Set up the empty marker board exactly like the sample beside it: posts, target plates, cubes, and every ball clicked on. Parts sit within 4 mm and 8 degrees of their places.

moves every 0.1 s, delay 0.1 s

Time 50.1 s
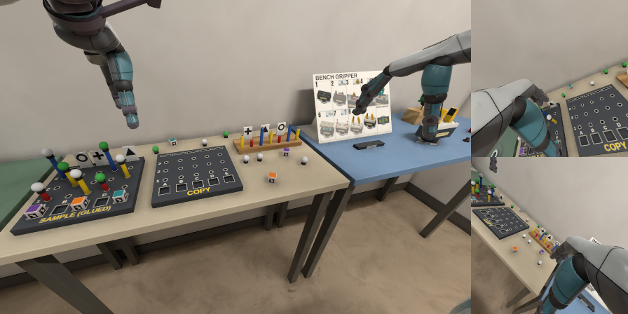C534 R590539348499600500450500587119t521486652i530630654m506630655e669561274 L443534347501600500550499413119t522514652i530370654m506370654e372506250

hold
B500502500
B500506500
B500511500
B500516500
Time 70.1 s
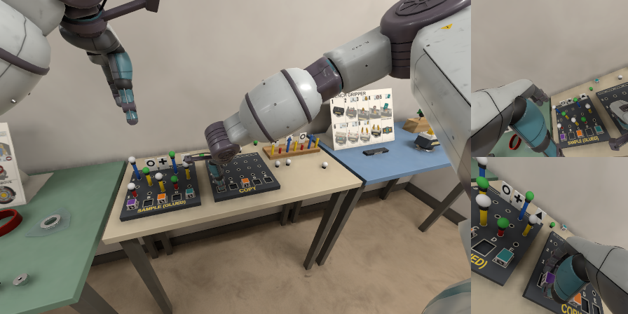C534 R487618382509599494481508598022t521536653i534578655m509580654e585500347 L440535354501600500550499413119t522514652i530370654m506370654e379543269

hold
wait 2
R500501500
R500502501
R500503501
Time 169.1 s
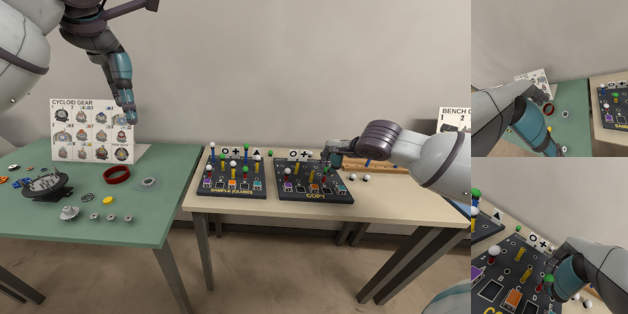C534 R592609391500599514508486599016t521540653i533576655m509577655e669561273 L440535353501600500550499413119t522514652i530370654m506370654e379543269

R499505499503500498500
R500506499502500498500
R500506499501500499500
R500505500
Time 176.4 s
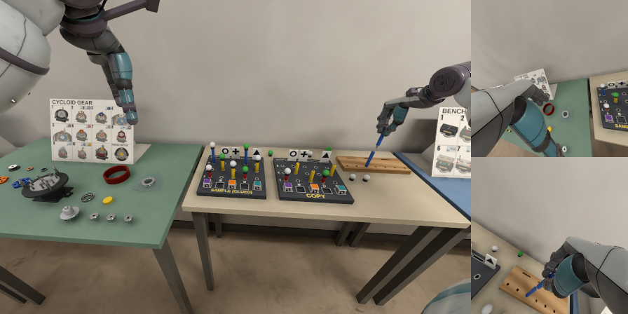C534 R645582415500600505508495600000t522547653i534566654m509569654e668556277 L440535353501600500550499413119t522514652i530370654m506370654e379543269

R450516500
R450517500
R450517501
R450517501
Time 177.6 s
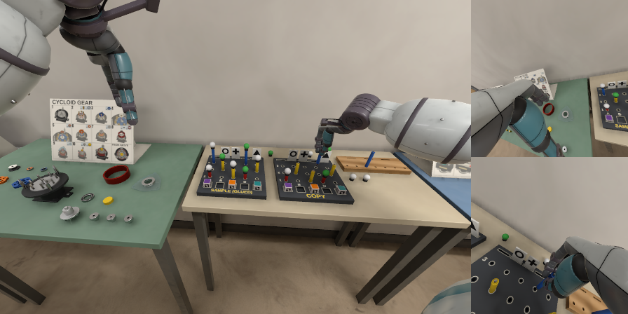C534 R593605415500600505508495600000t522547653i534566654m509569654e662548294 L440535354501600500550499413119t522514652i530370654m506370654e379543269

hold
hold
hold
R501502501
R501505502
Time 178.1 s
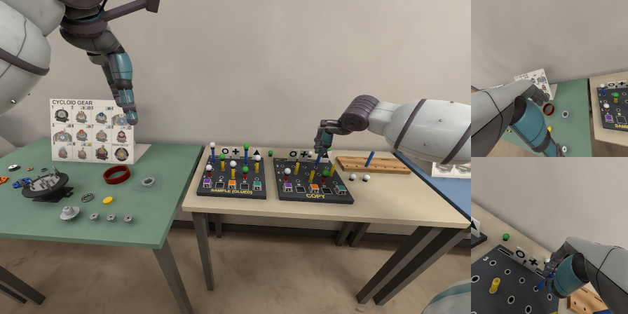C534 R594605415500600505508495600000t522547653i534566654m509569654e662549294 L440535354501600500550499413119t522514652i530370654m506370654e379543269

R500506501
R500505500
R500505500
R500506500
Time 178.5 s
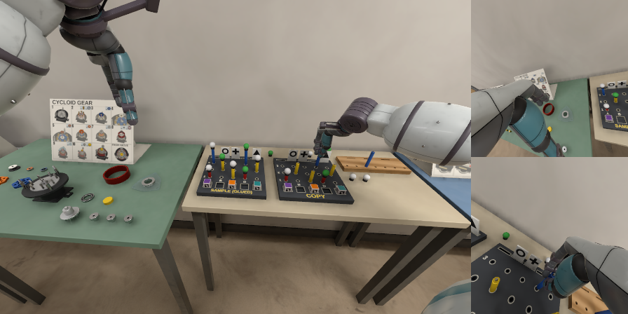C534 R594607416500600505508495600000t522547653i534566654m509569654e662549294 L440535354501600500550499413119t522514652i530370654m506370654e379543269

R500506500
R500506500
R500505500
hold
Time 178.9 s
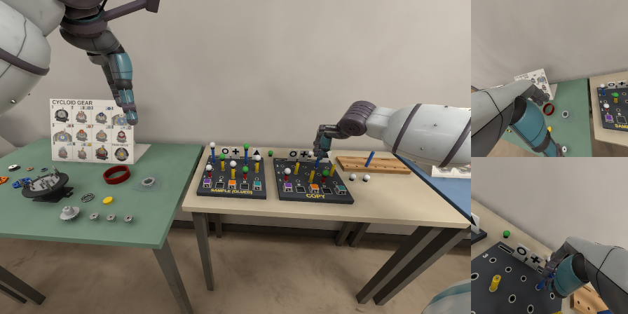C534 R594610416500600505508495600000t522547653i534566654m509569654e662549294 L440535354501600500550499413119t522514652i530370654m506370654e379543269

hold
Rt499508498
R500501500t500504499i500499500m500498499
Rt500500499i500501500m500501500
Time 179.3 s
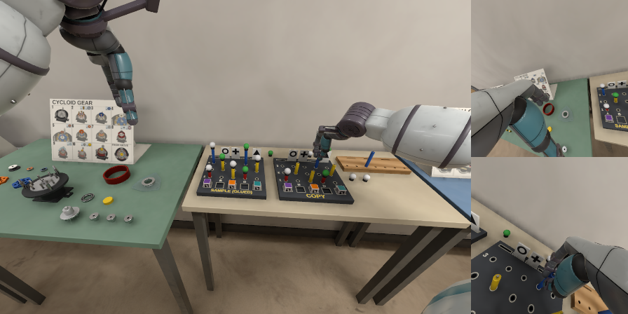C534 R594610416500600505508495600001t522547653i534566654m509569654e662549294 L440535354501600500550499413119t522514652i530370654m506370654e379543269

Rt500499500
Ri500501500
Rt500499500i500501500m500501500
Rt500498500i500502500m500502500
Rt500494500i500508500m500506500
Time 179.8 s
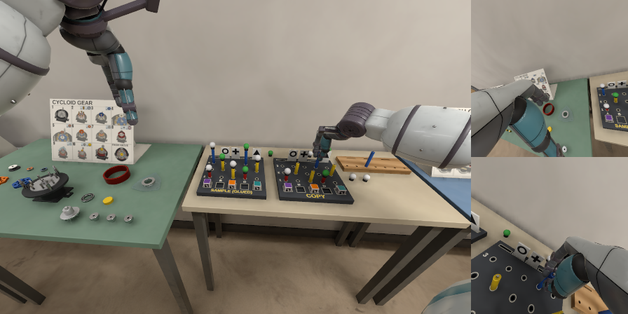C534 R594610416500600505508495600004t522545653i534568655m509571654e662549294 L440535354501600500550499413119t522514652i530370654m506370654e379543269

R500499500t500491500i501515500m500511500e501496500
R500496500i500511500m500508500
R500488499t500496500i499505500m500503500
R501478500i499500500
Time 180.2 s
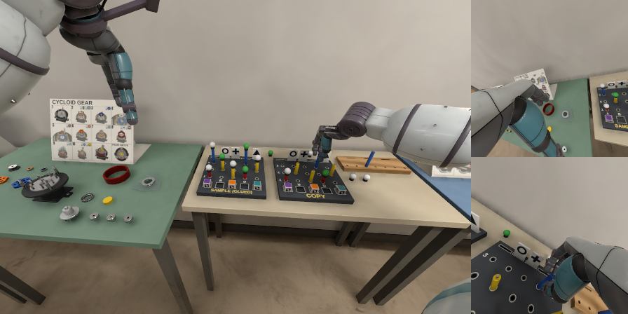C534 R594609416500600505508495600024t521536653i534581655m509581654e662548294 L440535353501600500550499413119t522514652i530370654m506370654e379543269

R510472500i500499500
R521471501t500502500i500499500m500499500
R534479501t500501500
R544488501t500504499i500499499m500498499
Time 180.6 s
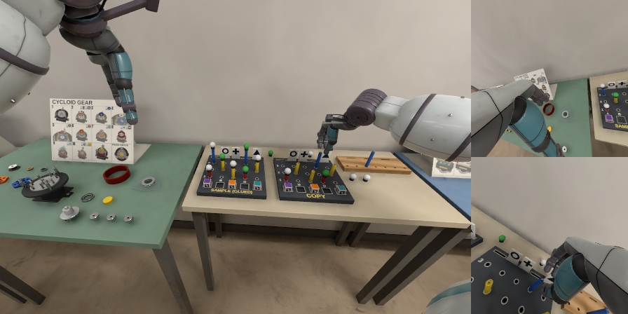C534 R600597416500600505508495600023t522537653i534580654m509580654e664550290 L440535353501600500550499413119t522514652i530370654m506370654e379543269

R549494501t500500501i500499500m500499500
R550497501t500500501e508507480
R549498501t500503499i500498500m500499500e507504482
R549498502t500501500i500499500m500499500
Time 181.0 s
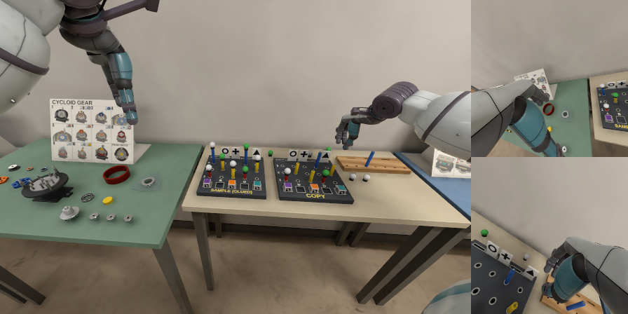C534 R621595416499600505508495600021t521538653i534579654m509579654e667553282 L440535353501600500550499413119t522514652i530370654m506370654e378543269

R549499502t500502500
R549501501t500504499i500499499m500498499
R547503501t500499500i500499500m500500501
R542507501m500500501
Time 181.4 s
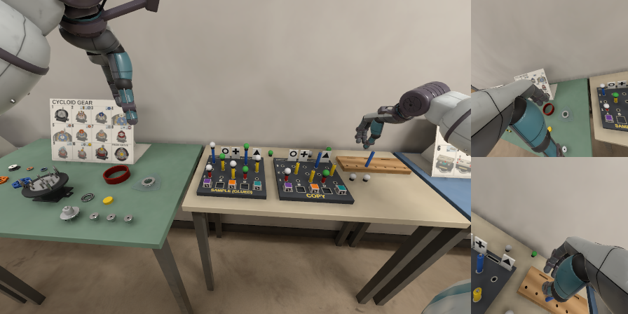C534 R642595416499600505508495600015t522542652i533577654m509577654e668556277 L440535353501600500550499413119t522514652i530370654m506370654e379543269

R527512501e502499494
R512514500e501500497
R503510500e501500497
Re500501500
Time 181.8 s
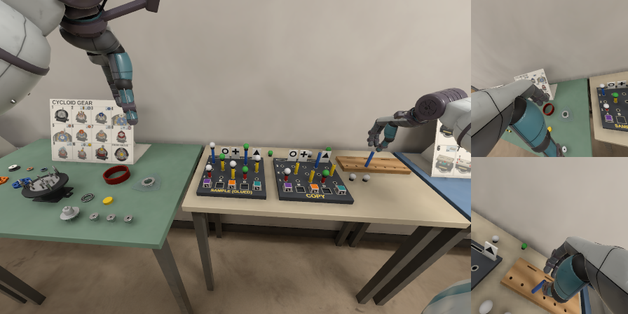C534 R652600417499600505508495600018t521539653i534577654m509578655e669557275 L440535353501600500550499413119t522514652i530370654m506370654e379543269

hold
hold
R500511500
R500520500t500501500i500499500m500497499
